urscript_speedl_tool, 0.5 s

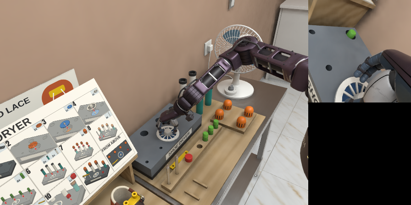R 5 671 747, -2 100 -1, -99 -1 16, 36, tips 12 15 104, 20 64 106, 5 64 106, -9 34 55, -18 33 50. Base. Camera 794, -4 57 82, 100 8 0

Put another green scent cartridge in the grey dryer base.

speedl(in_tool([-0.088, -0.223, 0.016, 0.01, -0.02, 0.03]), a=5)
rq_move(142)
set_thumb([0.000, 0.000, 0.000])
set_index([0.000, 0.000, 0.000])
set_middle([0.000, 0.000, 0.000])
set_ring([0.000, 0.000, 0.000])
set_little([0.000, 0.000, 0.000])
set_base([0.000, 0.000, 0.000])
